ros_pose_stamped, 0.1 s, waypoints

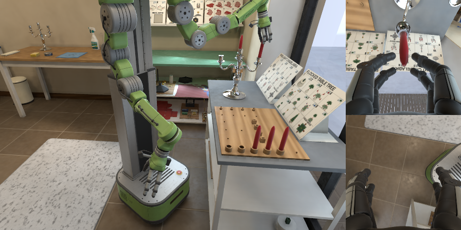R 340 -328 678, -20 -34 -92, -75 66 -8, 126, tips 18 -74 147, 18 74 147, -18 74 147, -18 -74 147. L 375 732 1132, 23 22 -95, -62 78 3, 31, tips 19 23 146, 18 -23 147, -18 -23 147, -18 23 147. Base. Camera 850 -750 1379, -57 66 -49, 76 65 -1
right_pose: {position: {x: 0.3404, y: -0.3279, z: 0.6779}, orientation: {x: 0.398, y: -0.895, z: 0.118, w: 0.166}}
right_gripper: {position: 0.1261}
right_thumb: {thumb_x: 0.0184, thumb_y: -0.0739, thumb_z: 0.1467}
right_index: {index_x: 0.0184, index_y: 0.0738, index_z: 0.1467}
right_middle: {middle_x: -0.0184, middle_y: 0.0737, middle_z: 0.1467}
right_ring: {ring_x: -0.0184, ring_y: -0.0737, ring_z: 0.1467}
left_pose: {position: {x: 0.3746, y: 0.7320, z: 1.1315}, orientation: {x: -0.323, y: 0.933, z: 0.066, w: 0.145}}
left_gripper: {position: 0.0306}
left_thumb: {thumb_x: 0.0186, thumb_y: 0.0234, thumb_z: 0.1464}
left_index: {index_x: 0.0184, index_y: -0.0233, index_z: 0.1466}
left_middle: {middle_x: -0.0184, middle_y: -0.0233, middle_z: 0.1468}
left_ring: {ring_x: -0.0184, ring_y: 0.0233, ring_z: 0.1468}
base: {forward: 0.0000, left: 0.0000, turn_left: 0.000}

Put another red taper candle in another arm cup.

right_pose: {position: {x: 0.3400, y: -0.3280, z: 0.6769}, orientation: {x: 0.392, y: -0.897, z: 0.116, w: 0.167}}
right_thumb: {thumb_x: 0.0184, thumb_y: -0.0738, thumb_z: 0.1467}
right_index: {index_x: 0.0184, index_y: 0.0736, index_z: 0.1467}
right_middle: {middle_x: -0.0184, middle_y: 0.0736, middle_z: 0.1467}
right_ring: {ring_x: -0.0184, ring_y: -0.0736, ring_z: 0.1467}
left_pose: {position: {x: 0.3753, y: 0.7312, z: 1.1545}, orientation: {x: -0.323, y: 0.933, z: 0.067, w: 0.147}}
left_gripper: {position: 0.0305}
left_thumb: {thumb_x: 0.0186, thumb_y: 0.0238, thumb_z: 0.1463}
left_index: {index_x: 0.0184, index_y: -0.0227, index_z: 0.1465}
left_middle: {middle_x: -0.0184, middle_y: -0.0236, middle_z: 0.1469}
left_ring: {ring_x: -0.0184, ring_y: 0.0236, ring_z: 0.1469}
base: {forward: 0.0003, left: -0.0002, turn_left: 0.000}
